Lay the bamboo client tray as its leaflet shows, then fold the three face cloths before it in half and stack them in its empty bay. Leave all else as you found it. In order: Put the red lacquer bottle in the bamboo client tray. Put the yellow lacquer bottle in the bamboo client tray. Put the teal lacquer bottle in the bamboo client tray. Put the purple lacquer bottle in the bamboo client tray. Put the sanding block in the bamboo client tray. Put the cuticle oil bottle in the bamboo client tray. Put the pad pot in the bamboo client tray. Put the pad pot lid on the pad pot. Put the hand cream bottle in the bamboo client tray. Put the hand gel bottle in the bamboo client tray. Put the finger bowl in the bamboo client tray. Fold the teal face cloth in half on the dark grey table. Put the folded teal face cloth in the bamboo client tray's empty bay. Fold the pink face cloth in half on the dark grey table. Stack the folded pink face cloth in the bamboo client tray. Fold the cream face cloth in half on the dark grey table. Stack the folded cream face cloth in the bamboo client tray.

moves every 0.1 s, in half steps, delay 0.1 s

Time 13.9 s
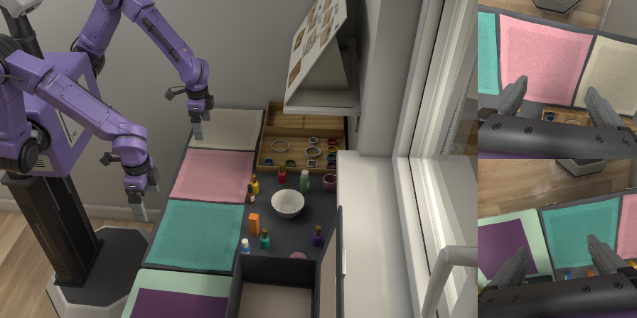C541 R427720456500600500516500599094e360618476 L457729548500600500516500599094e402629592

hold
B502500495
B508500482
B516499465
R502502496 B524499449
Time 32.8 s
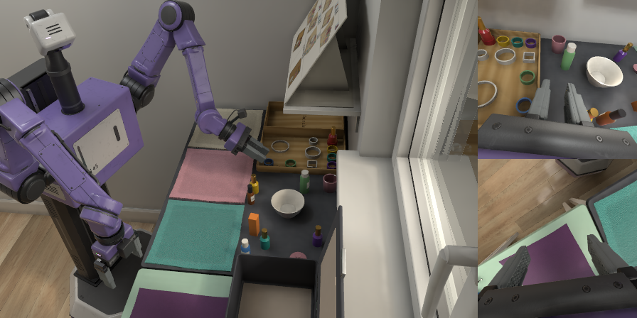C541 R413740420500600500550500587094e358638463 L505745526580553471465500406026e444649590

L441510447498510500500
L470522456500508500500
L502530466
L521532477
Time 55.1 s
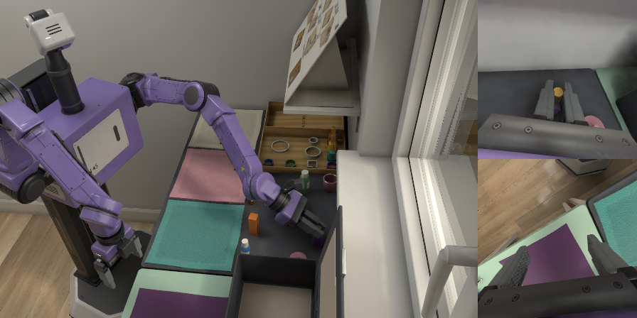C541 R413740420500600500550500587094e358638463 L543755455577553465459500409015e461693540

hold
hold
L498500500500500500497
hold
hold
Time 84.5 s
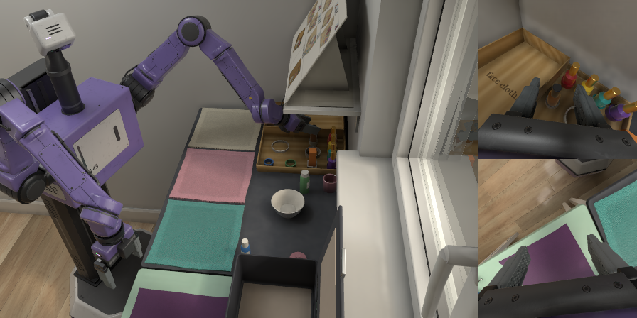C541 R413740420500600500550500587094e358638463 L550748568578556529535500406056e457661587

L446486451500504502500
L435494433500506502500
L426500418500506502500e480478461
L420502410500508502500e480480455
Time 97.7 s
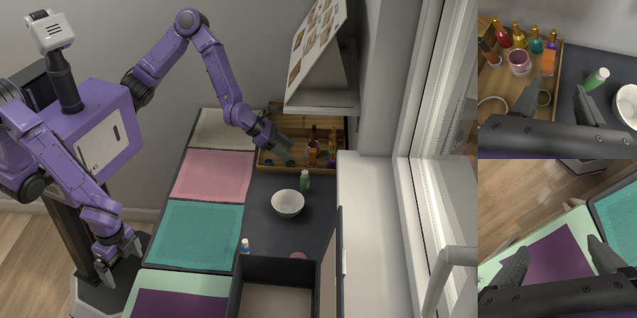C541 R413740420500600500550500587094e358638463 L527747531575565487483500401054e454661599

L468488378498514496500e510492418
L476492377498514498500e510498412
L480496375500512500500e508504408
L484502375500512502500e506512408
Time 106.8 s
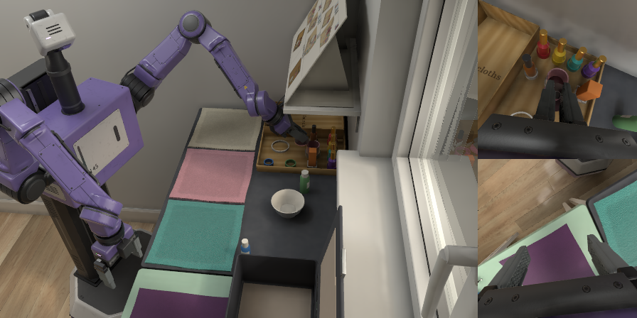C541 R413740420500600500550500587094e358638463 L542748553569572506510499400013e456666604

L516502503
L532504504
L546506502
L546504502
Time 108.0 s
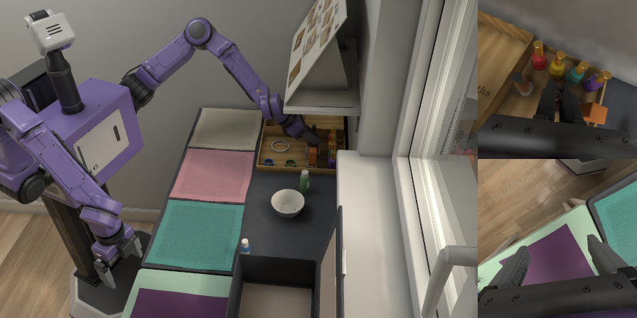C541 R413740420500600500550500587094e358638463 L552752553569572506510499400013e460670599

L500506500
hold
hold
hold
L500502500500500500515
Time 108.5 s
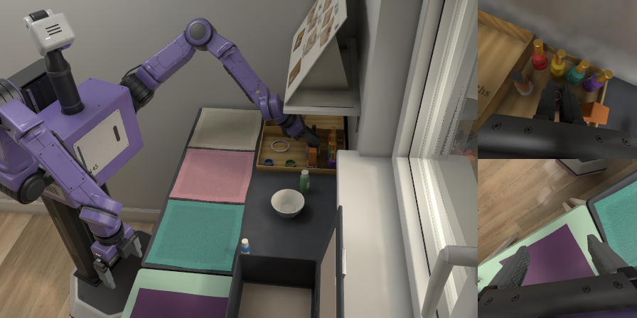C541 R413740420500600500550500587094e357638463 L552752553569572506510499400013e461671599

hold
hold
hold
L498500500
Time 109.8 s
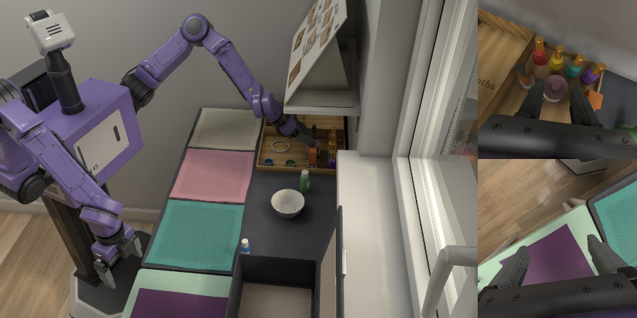C541 R413740420500600500550500587094e357638463 L546749552571570505507499400042e457667602

L422496448499528488500e482496533
L425500436499532488500e489498519
L440502417498534492500e502502500
L457504404500536494500e513504481
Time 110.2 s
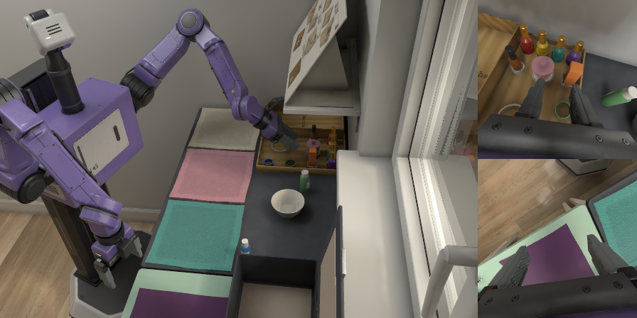C541 R413740421500600500550500587094e358638463 L533747544575565493491500400042e454666608

L471506394500536496500
L479506395498536496500
L491508403498532498500
L502510420498524498500
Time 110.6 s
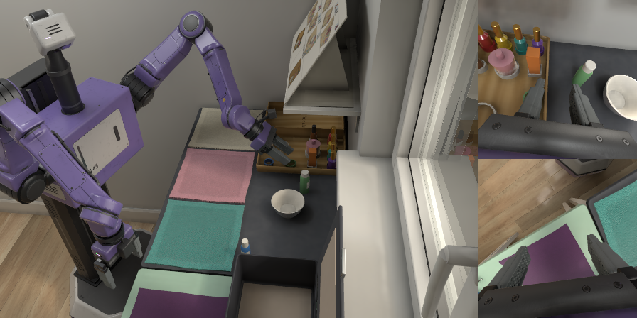C541 R413740420500600500550500587094e358638463 L526748526574563476470500405042e457666602

L521516441498516498500
L536522460
L541522474
L539520482
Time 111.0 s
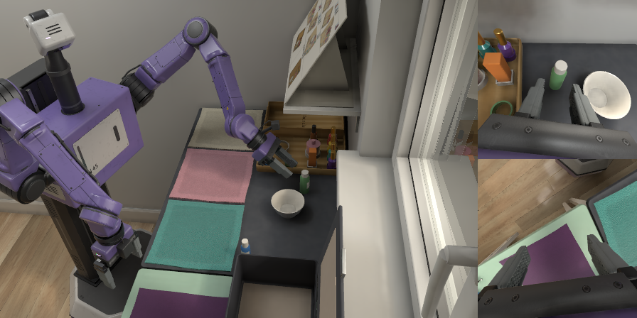C541 R413740420500600500550500587094e358638463 L529751514572561467459500409042e461668594

L535516486e515518479
L531514487e513518481
L527512487500500500500e511516483
L525510489
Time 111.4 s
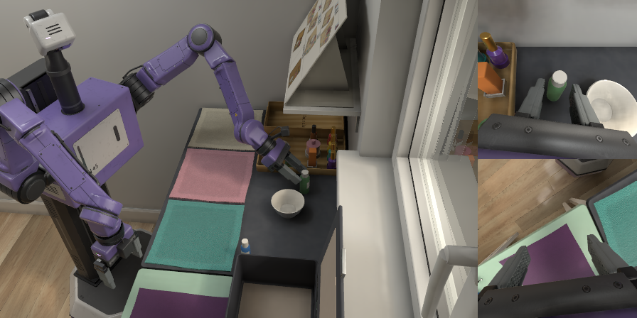C541 R413740420500600500550500587094e358638463 L535754511572561467458500409042e464672590

L516506493
hold
hold
hold
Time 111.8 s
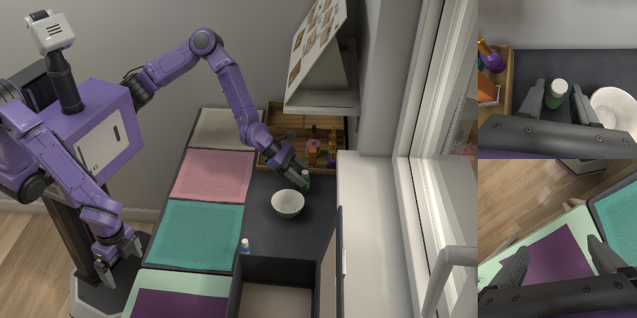C541 R413740420500600500550500587094e357638463 L539756509572562467458500409042e465673587

hold
hold
hold
L500500502
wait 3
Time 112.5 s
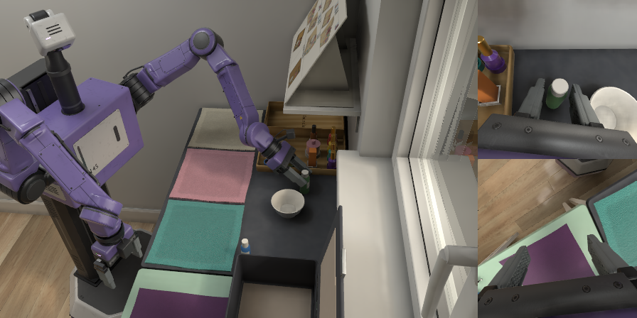C541 R413740420500600500550500587094e357638463 L539756510572561467458500409042e465673587

L500500500500500500497
hold
L500500500500500500497
hold
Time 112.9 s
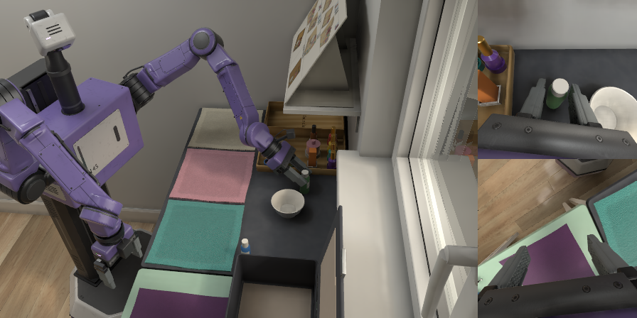C541 R413740420500600500550500587094e357638463 L539756510572561467458500409036e465673587

L500500500500500500497
hold
L500500500500500500497
hold
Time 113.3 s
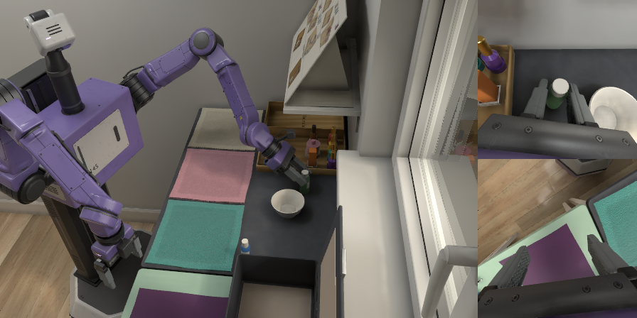C541 R413740420500600500550500587094e357638463 L539756510572561467458500409030e465673587

L500500500500500500497
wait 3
L498484502
L496468504
L492452508
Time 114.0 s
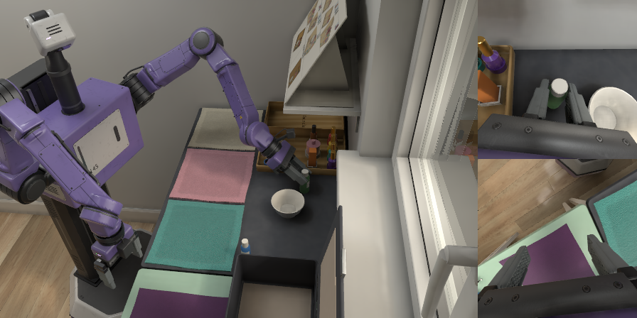C541 R413740420500600500550500587094e357638463 L539754510572562467458500409029e465673587

L489450513500496500500
L485460529500488500500
L482474547500480500500
L479490567500472500500e484486535
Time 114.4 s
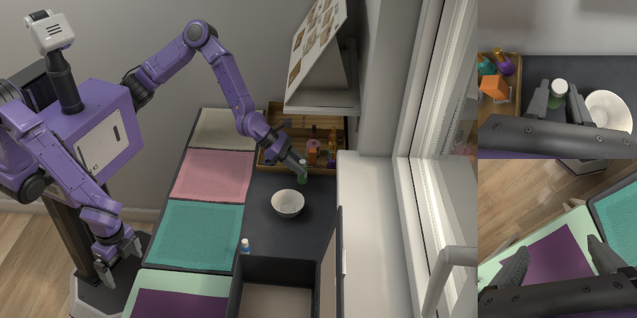C541 R413740420500600500550500587094e358638463 L536746513573561470462500407029e461667590

L476496575500468500500
L476500575500468500500
L479500569500470500500
L483502559500474500500
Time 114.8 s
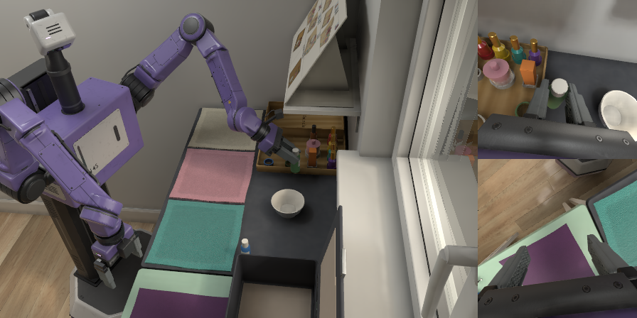C541 R413740421500600500550500587094e358638463 L532746526577561484480499402029e458664596

L487504551500478500500
L494508542502482500500
L496512538502486500500
L500512532500490500500e501508512
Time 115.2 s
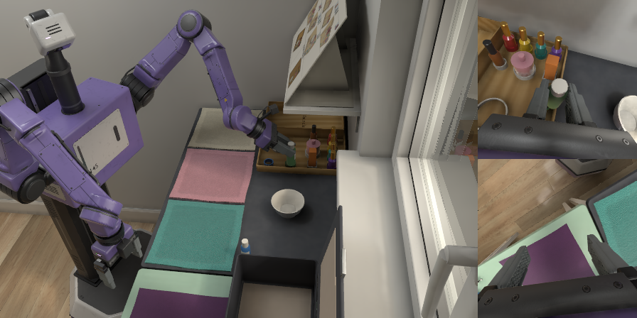C541 R413740420500600500550500587094e358638463 L530747535579561494493500400029e456663598

L503512528500492500500e503510514
L503510518
hold
hold
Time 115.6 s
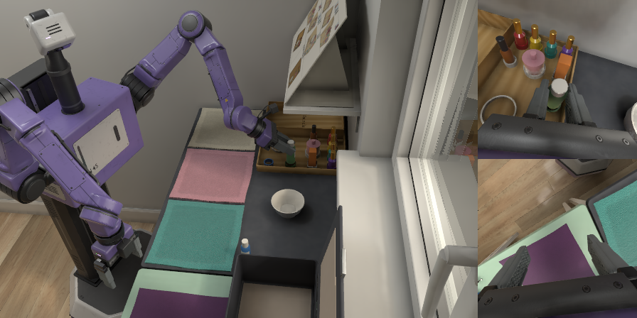C541 R413740421500600500550500587094e358638463 L531749540579561497497499400029e456664600

hold
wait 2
L498502500
L498508500
L498512500
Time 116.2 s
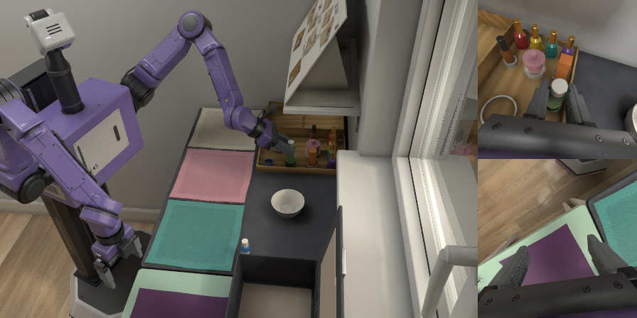C541 R413740420500600500550500587094e358638463 L531749540579561498497500400029e456664600

L500514500
L500516500
L500516500
L500516500
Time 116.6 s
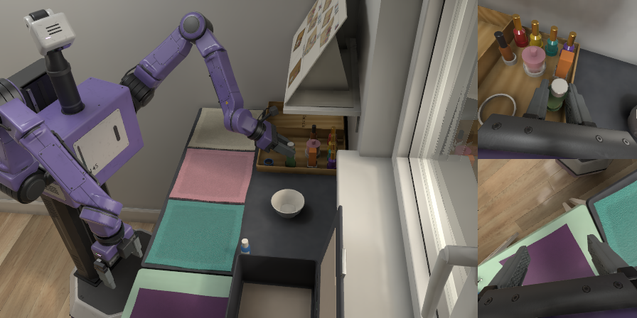C541 R413740420500600500550500587094e358638463 L530751540579561498497500400029e457665600

L500514500
hold
L500504500
hold
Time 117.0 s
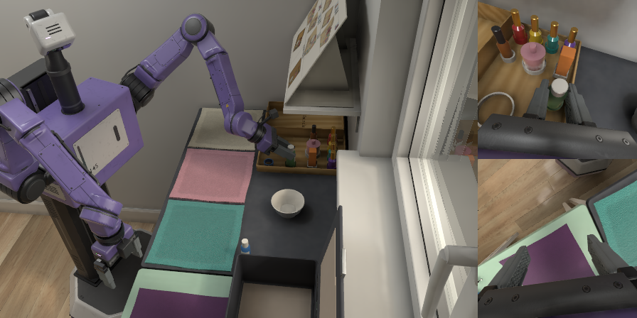C541 R413740420500600500550500587094e358638463 L530754540579561498497500400029e458666599

hold
L500504500500500502511
hold
hold
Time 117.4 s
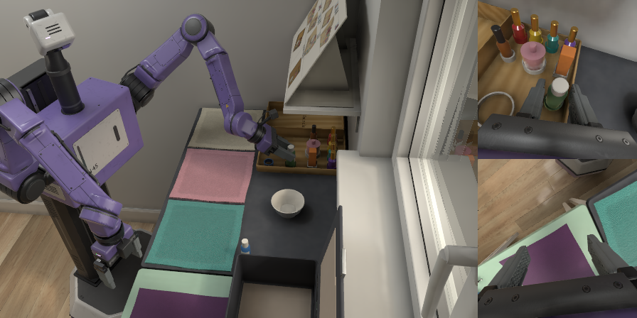C541 R413740420500600500550500587094e358638463 L530754540579562498497500400040e458666599

hold
hold
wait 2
L484492501
L466486502
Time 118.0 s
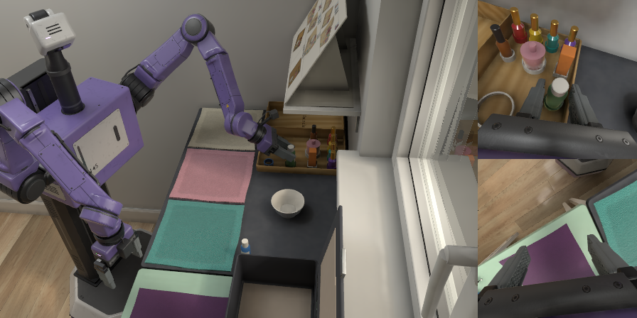C541 R413740420500600500550500587094e358638463 L530754540579562498497500400040e458666599

L450478502
L444478497e479482515
L445480483e486484501
L448486463500504500500
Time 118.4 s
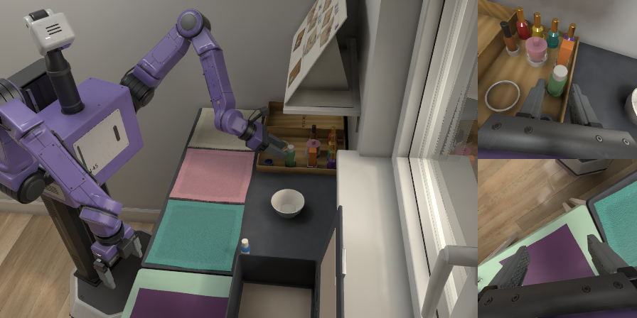C541 R413740420500600500550500587094e358638463 L522750540579562497497500400040e455663601

L451490434500508502500
L450496409502512502500
L449498393502512504500e506486418
L447500387502514504500e506492416
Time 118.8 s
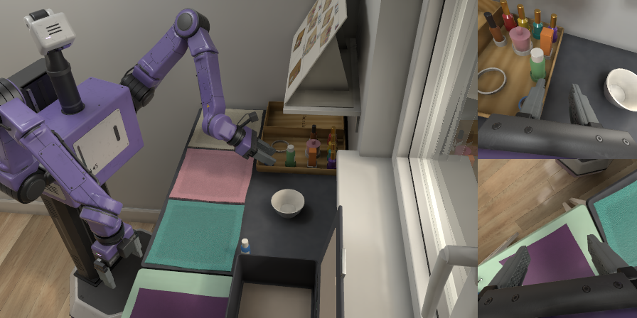C541 R413740421500600500550500587094e358638463 L513749527578562494492500400040e454660594

L448498385500514504500e502494416
L448498385500516504500e498496416
L448496383500514504500e496500416
L446498383500514504500e494504418
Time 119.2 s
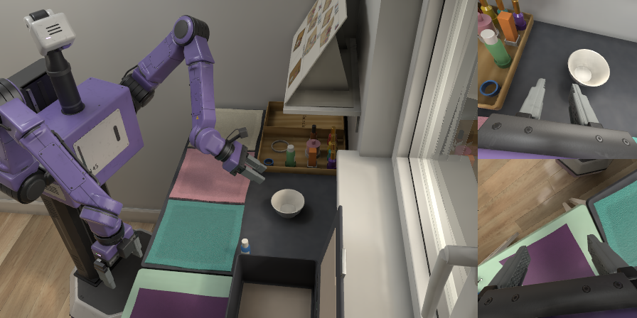C541 R413740420500600500550500587094e358638463 L503749507576564488484500401040e455658578

L446500385500514504500e490508417
L445502387500514502500e488512419
L445504387500512502500e486516417
L445506387500510502500e484520417
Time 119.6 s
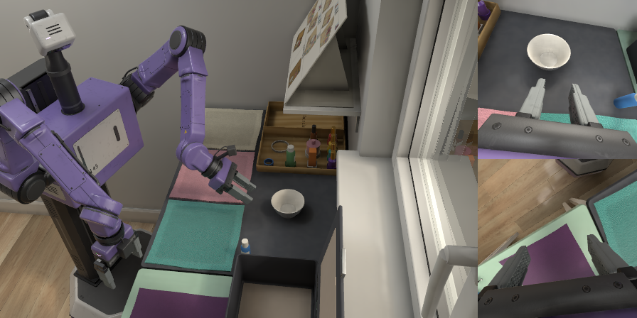C541 R413740420500600500550500587094e358638463 L493749486573565482476501403040e453660563

L445508387498510502500e480524417
L445508389498510502500e478530421
L447510397500508502500e476532427
L453510406500508502500e477534433
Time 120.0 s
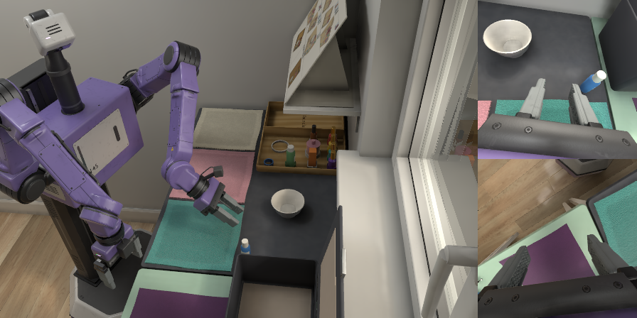C541 R413740420500600500550500587094e358638463 L484750465571566478470500405040e450664547

L470512420e483536443
L491514433500506500500
L516520455
L535524472
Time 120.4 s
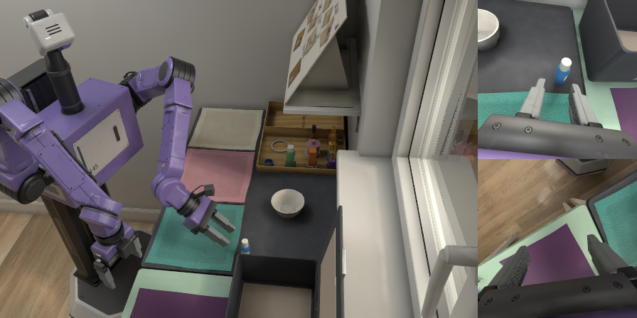C541 R413740420500600500550500587094e358638463 L479753451570567476467500406040e446671536

L543524484
L539520488
L535514490
L531512489
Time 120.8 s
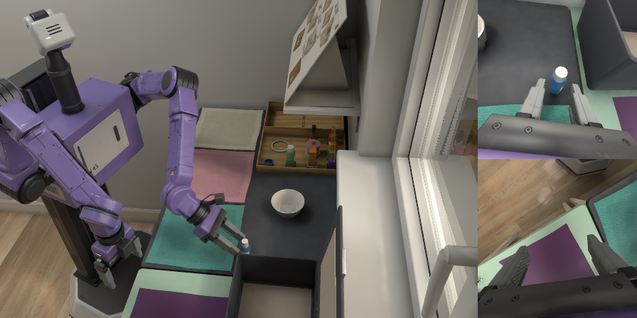C541 R413740420500600500550500587094e358638463 L485757448570567476467501406040e448676533

L528510491
L524510491e510520498
L516506495
hold
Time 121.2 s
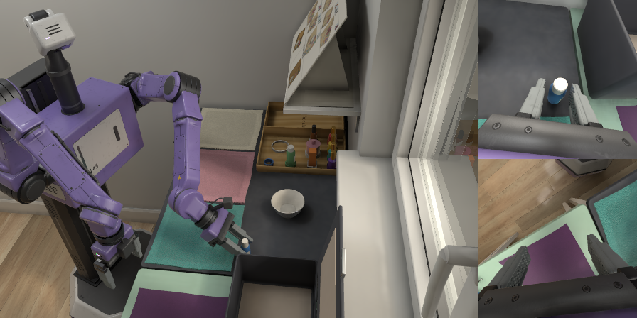C541 R413740420500600500550500587094e358638463 L490759446570567475467500406040e449680532

L502500500
hold
hold
L500500500498500500497
hold
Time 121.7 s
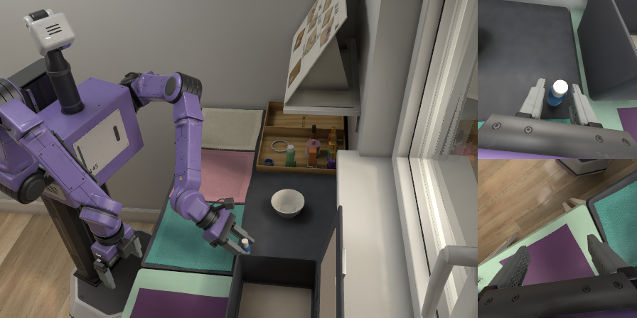C541 R413740420500600500550500587094e358638463 L491759446570567475466500406040e450681532

L500500500500500500497
hold
L500500500500500500497
hold
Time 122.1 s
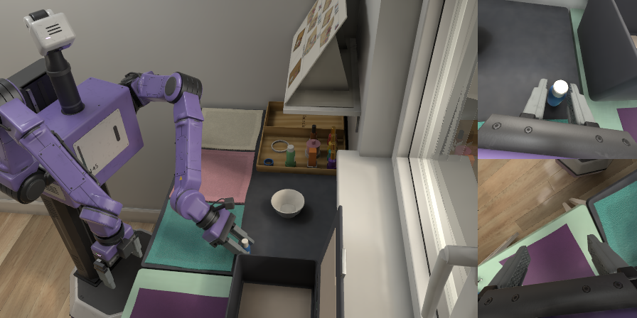C541 R413740420500600500550500587094e358638463 L491759446570567475467500406034e450681532

L500498502500500500497
hold
L500500500500500500497
L500500500
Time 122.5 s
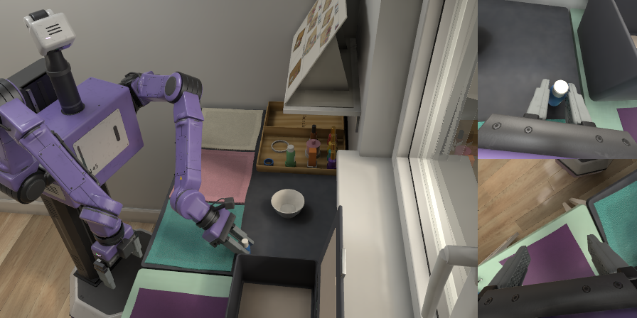C541 R413740420500600500550500587094e358638463 L491759446570567475467500406028e450681533

L500500500500500500497
hold
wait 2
L500482504
L502466510
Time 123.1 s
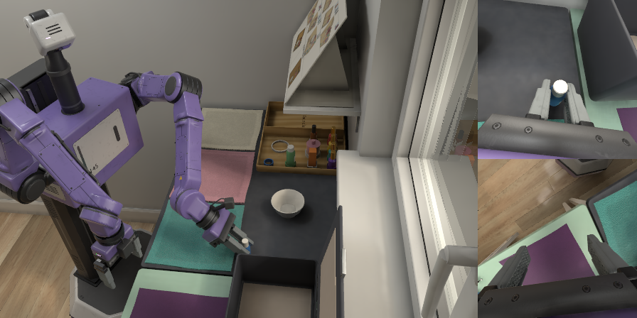C541 R413740420500600500550500587094e358638463 L491759446570567475466500406025e450681533

L503450520
L504450532500498500500e508464534
L511458555500494500500e512460547
L514474579500490500500e513458555
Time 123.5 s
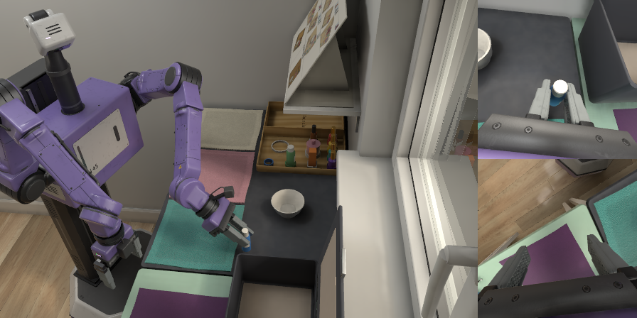C541 R413740420500600500550500587094e358638463 L492751450570567475467500406025e450675537

L519488603500486500500e513454565
L522494617500484500500e513454571
L524496623500484500500e512458575
L524498625502484500500e510462577
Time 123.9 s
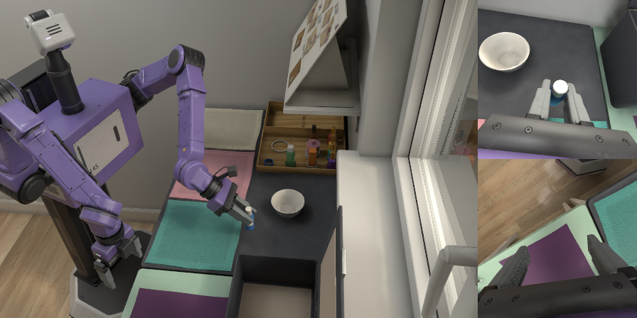C541 R413740420500600500550500587094e357638463 L495748468572566481475499403025e452667548

L524500627502482500500e508466576
L524500627502482500500e504470578
L526500625500482500500e502476578
L528502624500482500500e502482580
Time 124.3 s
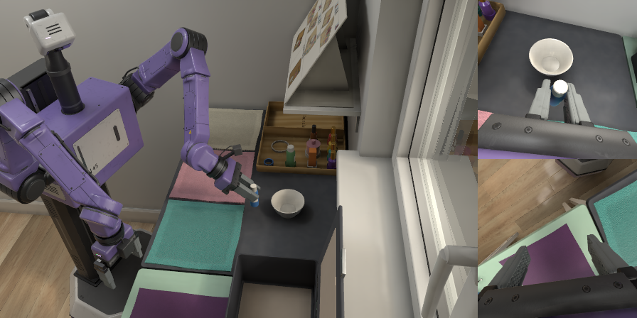C541 R413740420500600500550500587094e358638463 L499748491574567488484500401025e454661562

L528502622500482500500e502486580
L530502622502482500500e500490580
L530504620502482500500e498494580
L530504618502482500500e496498580
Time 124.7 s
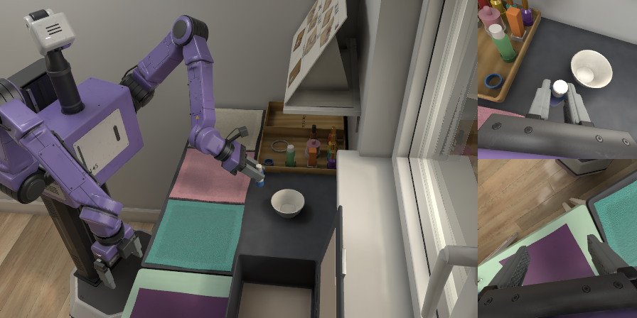C541 R413740420500600500550500587094e358638463 L504748512574567496495499400025e454658577

L527504607500482500500e494502574
L525504597500484500500
L520506579500488500500
L515506563502490500500
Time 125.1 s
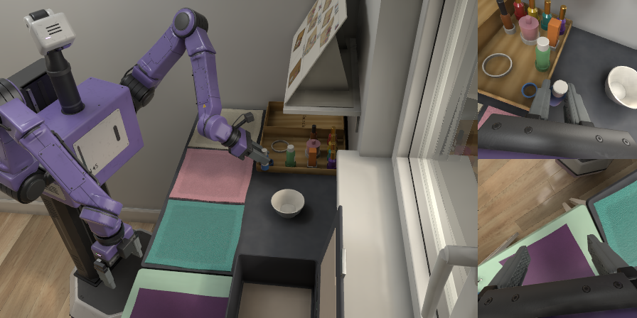C541 R413740420500600500550500587094e358638463 L509749531574567503505499400025e453658591

L512508547502492500500
L510510539502492500500
L510512533e503512520
L509514528500494500500
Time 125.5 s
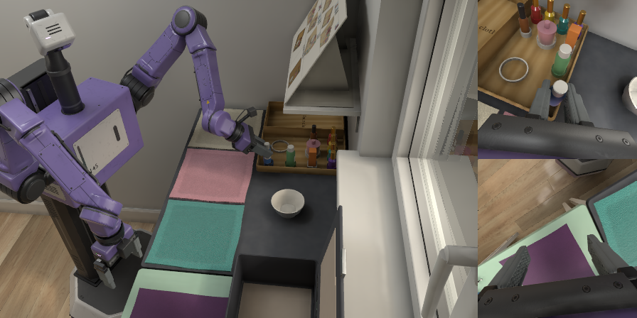C541 R413740420500600500550500587094e358638463 L511750540574567507509500400025e452659597

L505510518
L502504510
hold
hold
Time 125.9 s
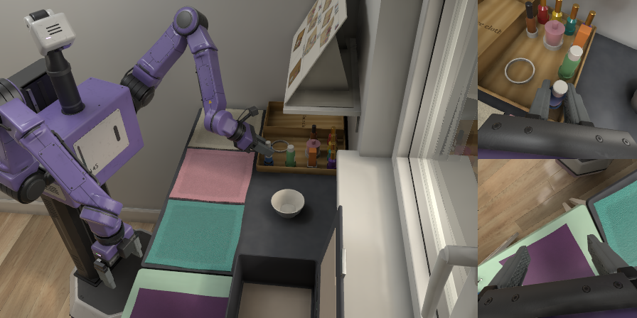C541 R413740420500600500550500587094e358638463 L512752543574567508511500401025e453660599

hold
L500504498
L500508498
L500512498
L500514500
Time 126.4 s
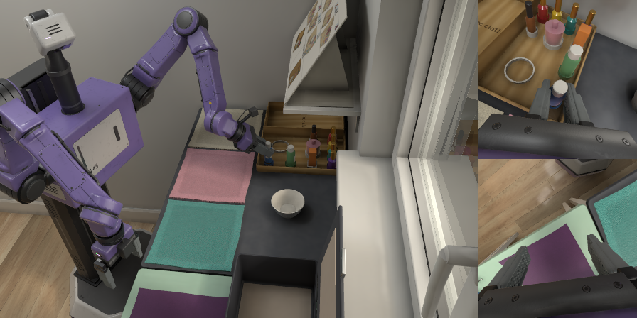C541 R413740420500600500550500587094e358638463 L512753543574567508511500401025e453660599

L500516500
L500516500
L500516500
L500516500
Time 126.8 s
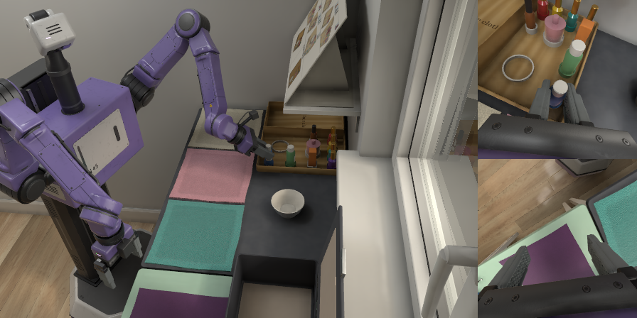C541 R413740420500600500550500587094e358638463 L512756543574567508511500401025e455661597

hold
L500504500
hold
hold
L500504502500500502511
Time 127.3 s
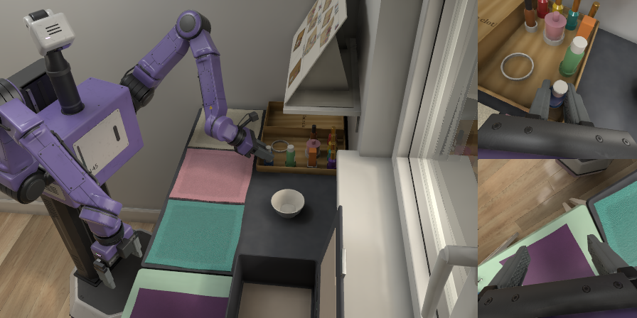C541 R413740420500600500550500587094e358638463 L512757543574566508511500401025e456662596

hold
L500502500
hold
hold
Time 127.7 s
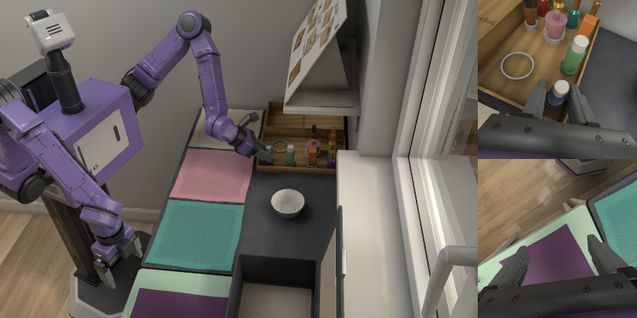C541 R413740420500600500550500587094e358638463 L512758543574567508511500401036e456662597

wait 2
R500496500 L500496500
R500486500e500486500 L500484500e502488504
R500470500e500468500 L500468500e502472504
R500452500e500454500 L500452500e502456504
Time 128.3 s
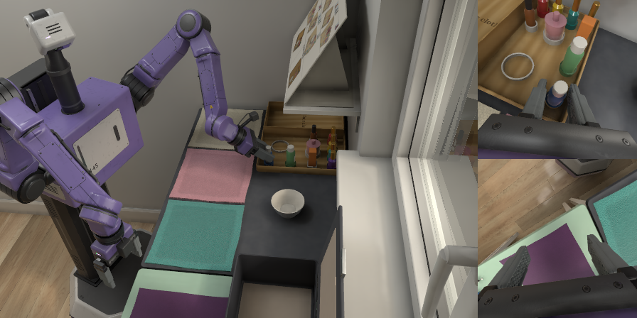C541 R413739420500600500550500587094e357637463 L512756543574567508511500401036e455662597

R500440500e496448502 L500442502e496446504
R500440500e496448504 L500440500e496444504
R500442500e496448502 L500442500e496446502
R500450500e500450500 L498450500e500450500
